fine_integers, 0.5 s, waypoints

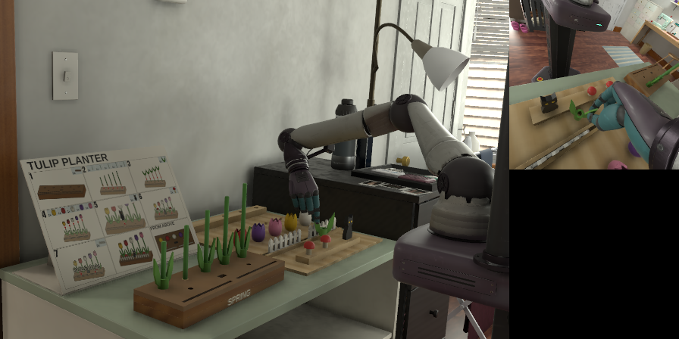R 505 -141 82, -20 -16 -97, -65 76 0, 0, tips 15 40 124, 16 55 125, 7 45 63, -10 43 56, -22 42 51. Base. Camera -331 1245 495, 60 -78 -17, -79 -61 5
50501,-14083,8208,10018,-27152,1267,0,1478,4038,12384,1642,5529,12542,654,4537,6292,-999,4306,5552,-2176,4170,5062,0,0,0

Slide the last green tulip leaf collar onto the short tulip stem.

49243,-2572,15339,7760,-27749,889,0,1667,5055,12063,1814,4425,12139,652,4460,6331,-1009,4363,5532,-2137,4184,5043,-3,9,0
